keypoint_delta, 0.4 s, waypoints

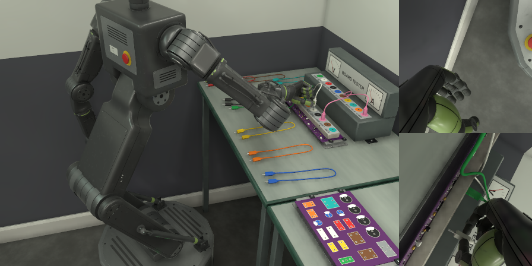R 449 792 1403, 93 22 -31, 30 5 95, 1, tips 18 34 107, 19 56 109, 7 45 63, -10 43 56, -22 42 50. L -523 1230 1412, -33 65 -68, 6 -71 -71, 36, tips 15 -21 124, 21 -72 126, 4 -73 125, -12 -73 122, -27 -75 109. Base. Camera 1668, 0 55 83, 100 1 0

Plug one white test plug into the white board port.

R500506500502495503500494495t501509496i501491494m500500500r500500500l501499500 L500500500500497497500503503t500500500i500500500m500499500r500500500l500499500
